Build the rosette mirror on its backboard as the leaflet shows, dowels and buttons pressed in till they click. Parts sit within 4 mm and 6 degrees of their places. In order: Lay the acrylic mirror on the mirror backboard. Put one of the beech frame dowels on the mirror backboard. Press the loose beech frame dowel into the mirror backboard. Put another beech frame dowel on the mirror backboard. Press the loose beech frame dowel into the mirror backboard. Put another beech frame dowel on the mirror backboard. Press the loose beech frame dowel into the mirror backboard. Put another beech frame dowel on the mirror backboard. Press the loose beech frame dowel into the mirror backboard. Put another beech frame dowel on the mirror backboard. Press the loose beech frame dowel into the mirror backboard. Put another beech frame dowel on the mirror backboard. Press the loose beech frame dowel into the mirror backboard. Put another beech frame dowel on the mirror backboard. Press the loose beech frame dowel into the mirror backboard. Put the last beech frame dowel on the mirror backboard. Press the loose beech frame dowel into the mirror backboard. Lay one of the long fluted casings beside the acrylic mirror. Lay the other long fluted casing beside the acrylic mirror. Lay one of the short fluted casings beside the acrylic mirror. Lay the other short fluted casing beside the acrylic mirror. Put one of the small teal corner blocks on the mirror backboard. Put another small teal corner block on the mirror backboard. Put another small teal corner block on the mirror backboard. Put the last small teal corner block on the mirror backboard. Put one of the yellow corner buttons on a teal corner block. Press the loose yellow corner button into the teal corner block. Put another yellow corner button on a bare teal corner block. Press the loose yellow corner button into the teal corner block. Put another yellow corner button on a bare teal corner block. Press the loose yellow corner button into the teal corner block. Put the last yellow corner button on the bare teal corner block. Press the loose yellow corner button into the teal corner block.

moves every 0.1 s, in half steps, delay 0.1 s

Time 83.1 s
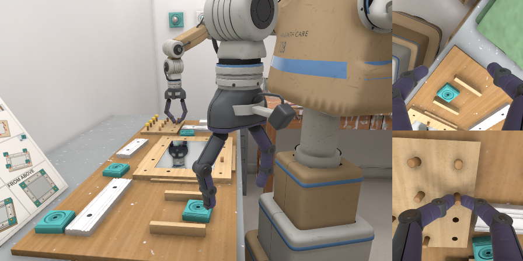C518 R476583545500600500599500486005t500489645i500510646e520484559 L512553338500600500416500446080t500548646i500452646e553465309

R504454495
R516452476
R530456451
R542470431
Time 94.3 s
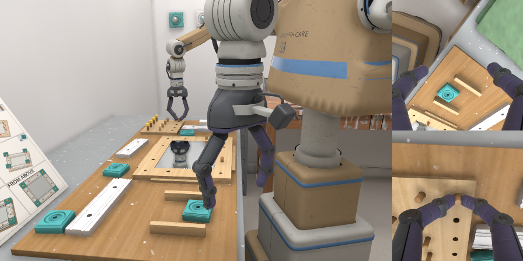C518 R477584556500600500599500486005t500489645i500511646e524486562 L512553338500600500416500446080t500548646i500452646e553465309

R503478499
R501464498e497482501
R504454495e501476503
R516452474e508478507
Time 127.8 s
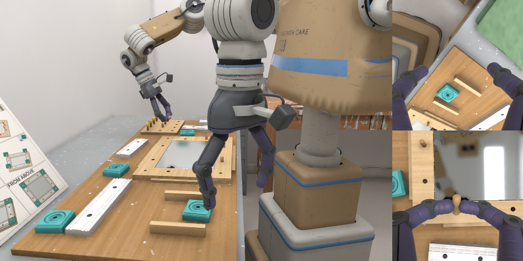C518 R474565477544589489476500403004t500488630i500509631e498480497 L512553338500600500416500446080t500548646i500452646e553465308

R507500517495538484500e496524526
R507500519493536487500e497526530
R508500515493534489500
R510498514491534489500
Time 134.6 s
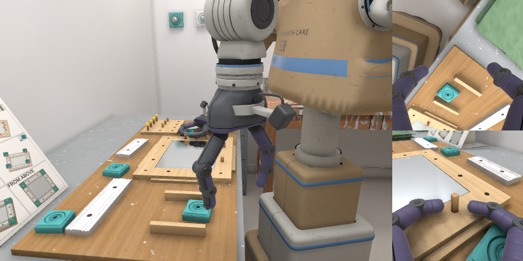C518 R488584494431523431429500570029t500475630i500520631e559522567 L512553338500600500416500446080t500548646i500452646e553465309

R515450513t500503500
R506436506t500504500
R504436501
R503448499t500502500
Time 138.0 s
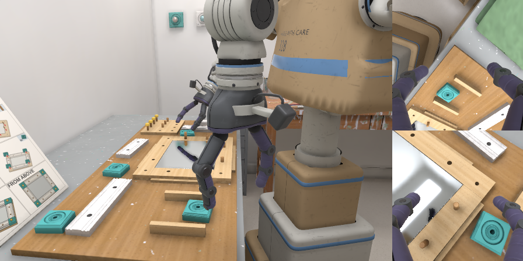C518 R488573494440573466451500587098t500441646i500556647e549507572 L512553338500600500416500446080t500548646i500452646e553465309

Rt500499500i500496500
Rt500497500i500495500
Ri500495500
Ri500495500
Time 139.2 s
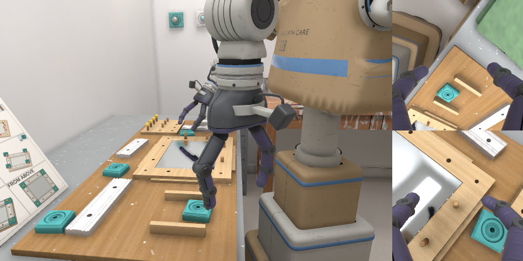C518 R488573494441573466451500587084t500440646i500541647e548507572 L512553338500600500416500446080t500548646i500452646e553465309

Ri500495500
Ri500495500
Ri500495500
Ri500495500
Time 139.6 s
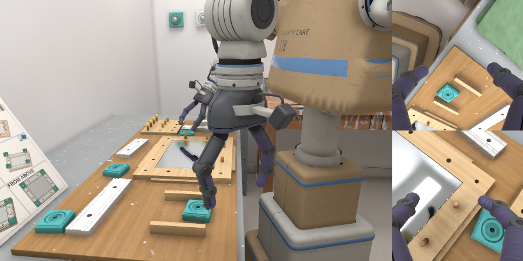C518 R488573494441573466451500587079t500440646i500535647e548507572 L512553338500600500416500446080t500548646i500452646e553465309

Ri500495500
Ri500495500
Ri500495500
Ri500495500
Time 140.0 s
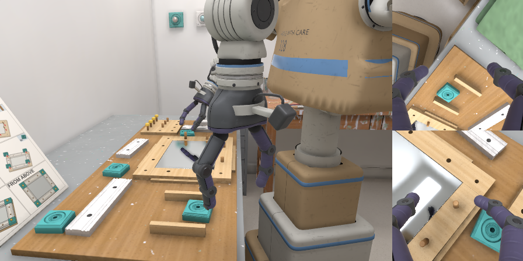C518 R488573494441573466451500587074t500440646i500530647e548507572 L512553338500600500416500446080t500548646i500452646e553465309

Ri500495500
Ri500495500
Ri500495500
Ri500495500
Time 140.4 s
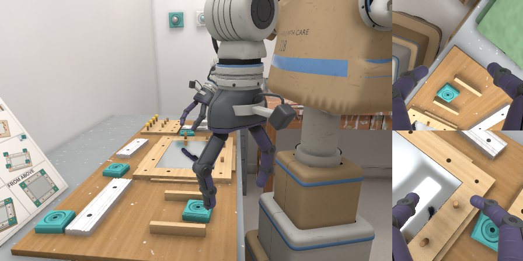C518 R488573494441573466451500587068t500440646i500524647e548507572 L512553338500600500416500446080t500548646i500452646e553465309

Ri500495500
Ri500495500
Ri500495500
Ri500495500
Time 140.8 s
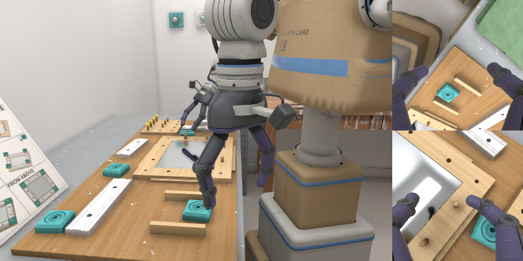C518 R488573494441573466451500587062t500440646i500518647e548507572 L512553338500600500416500446080t500548646i500452646e553465309

Ri500495500
Ri500494500
Ri500494500
Ri500494500
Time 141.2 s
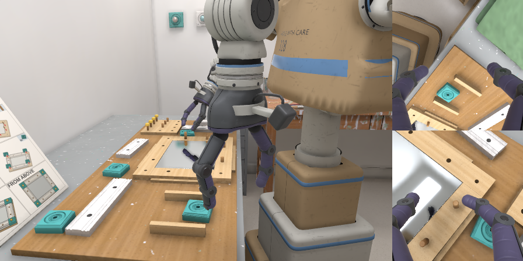C518 R488573494441573466451500587056t500440646i500512647e548507572 L512553338500600500416500446080t500548646i500452646e553465309

Ri500494500
Rt500508500i500498499
Rt500517500i500490495
Rt500512500i500498500
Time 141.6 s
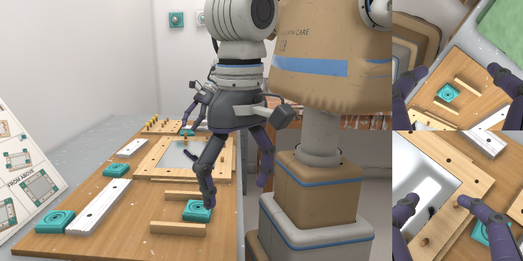C518 R488573494441573466451500587046t500444647i500506646e548507572 L512553338500600500416500446080t500548646i500452646e553465309

Rt500508500i500499501
Rt500505499
hold
Rt500505500
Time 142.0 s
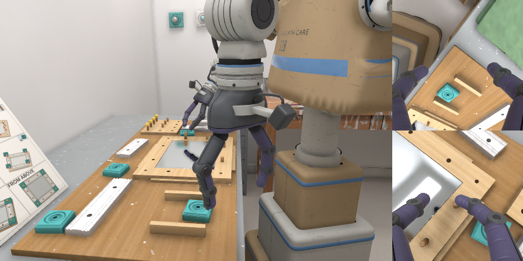C518 R488573494441573466451500587032t500455646i500504646e548507572 L512553338500600500416500446080t500548646i500452646e553465309

Rt500505500
Rt500505500
Rt500505500
Rt500505500
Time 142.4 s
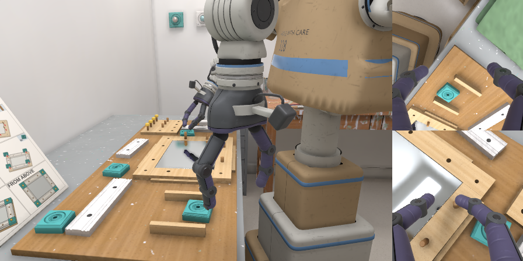C518 R488573494441573466451500587026t500461646i500504647e548507572 L512553338500600500416500446080t500548646i500452646e553465309

Rt500505500
Rt500505500
Rt500505500
Rt500505500
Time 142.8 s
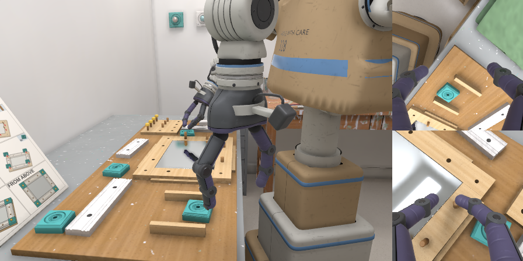C518 R488573494441573466451500587021t500467646i500504647e548507572 L512553338500600500416500446080t500548646i500452646e553465309

Rt500505500
Rt500505500
Rt500505500
Rt500505500
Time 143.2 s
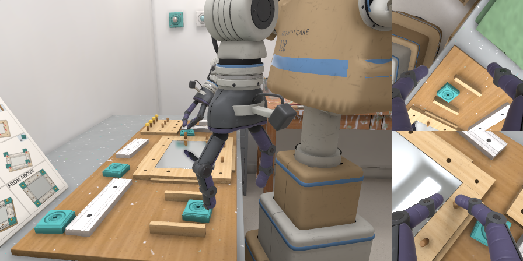C518 R488573494441573466451500587014t500474646i500504647e548507572 L512553338500600500416500446080t500548646i500452646e553465309

Rt500505500
Rt500505500
Rt500505500
Rt500505500
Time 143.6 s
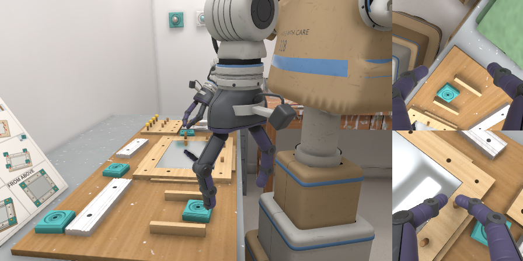C518 R488573494441573466451500587008t500479646i500504647e548507572 L512553338500600500416500446080t500548646i500452646e553465309

Rt500505500
Rt500505500
R502494501500494500500t500505500
R502488501500488500500t500505500
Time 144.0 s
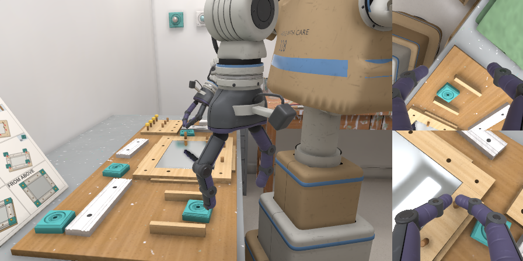C518 R488573494441573466451500587002t500485646i500504647e548507572 L512553338500600500416500446080t500548646i500452646e553465309

R501482503500482500500t500505500
R499476502500474500500t500505500
R499474504500470500500t500505500
R499470504500466500500t500505498i500492497
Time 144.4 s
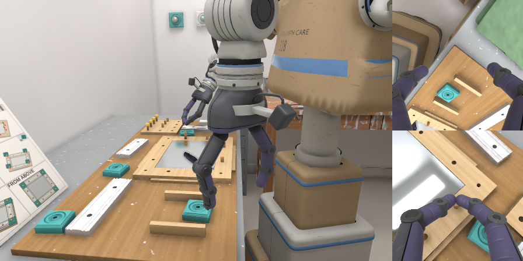C518 R488569494447573457437500578000t500491646i500505647e549500574 L512553338500600500416500446080t500548646i500452646e553465309

R499470502500466500500i500493497
R499470502500466500500
R499470502500466500500
R499470502500466500500
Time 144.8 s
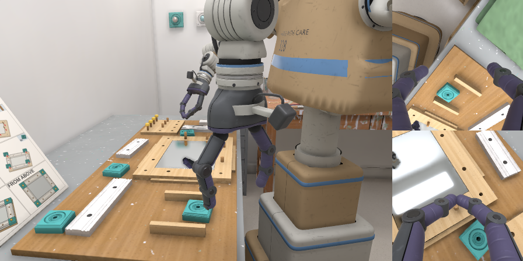C518 R488564494458574447422500562000t500492646i500505647e549496575 L512553338500600500416500446080t500548646i500452646e553465309

R499470502500468500500
R499474502500472500500
R500480500498478499500t500503499i500495498
R502486501500486500500
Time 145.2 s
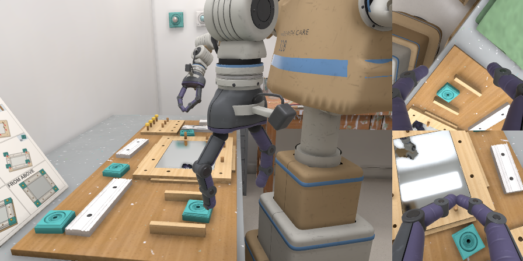C518 R488558495472573438409500541000t500492646i500504647e548494575 L512553338500600500416500446080t500548646i500452646e553465309

R503492499500492500500
Rt500503498
hold
hold
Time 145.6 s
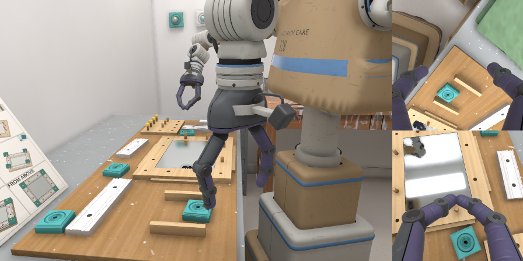C518 R488556494476573436406500535000t500491646i500504647e546495574 L512553338500600500416500446080t500548646i500452646e553465309

Ri500496498
R504498495501494503500t500503499
R505500485501486509500e485506493
R508502475504476514500i500496498e481506492
R513502466504464520500e473514485
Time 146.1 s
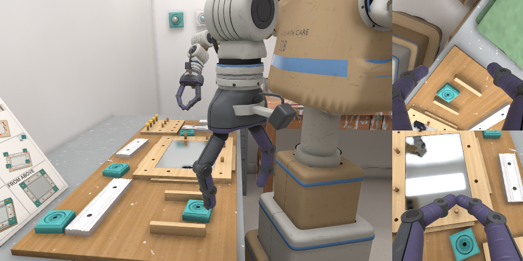C518 R488557493478573435405497530000t500491646i500504647e545495574 L512553338500600500416500446080t500548646i500452646e553465309

R515502459504452526500t500502499e466516481
R517504451507444531500e457514476
R519504445509434538500e450512472
R522502444507426544500e445506466
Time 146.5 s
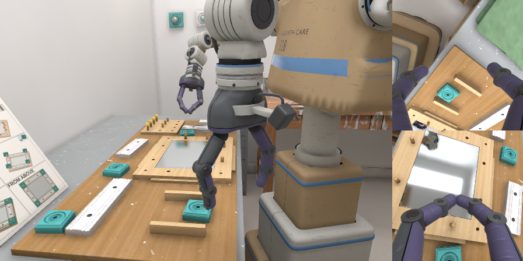C518 R491558484487572432403478495000t500491646i500504646e539498570 L512553338500600500416500446080t500548646i500452646e553465309

R525502447508418549500e442496463
R527502452511410554500e438486458
R525504460514404557500e435474453
R521506473516400557500e436462449
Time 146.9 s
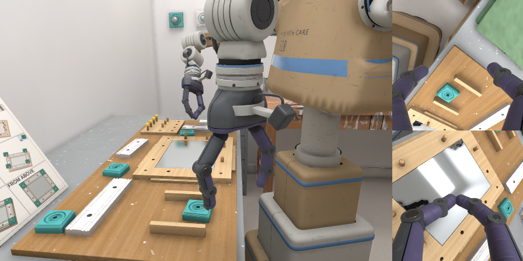C518 R496559472501575434437449441000t500491646i500504646e527497563 L512553338500600500416500446080t500548646i500452646e553465309

R516506488516398555500e439452446
R509504505519398554500e446444446
R498502520520402550500i500497498e455436448
R490500532524406545500e464434447
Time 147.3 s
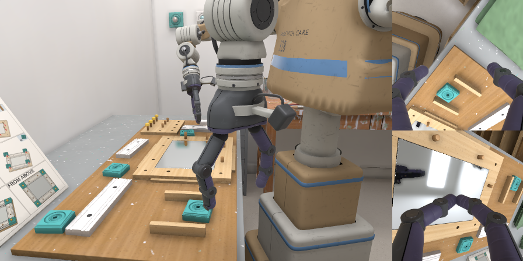C518 R499562470513587453529452417000t500491646i500504646e512483550 L512553338500600500416500446080t500548646i500452646e553464309

R481494542527410540500e470428449
R476490551527420534500e481432452
R471484554527430527500e490432459
R471480554526438523500e495440463
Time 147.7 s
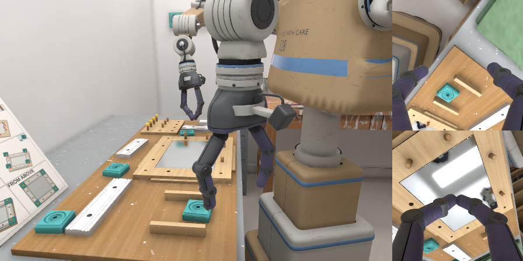C518 R495561479510597476580478444000t500491646i500505646e508472542 L512553338500600500416500446080t500548646i500452646e553465309

R473478548524448518500e498448466
R477480539519462512500e500460473
R484482531514474509500e502470480
R492488519509484505500
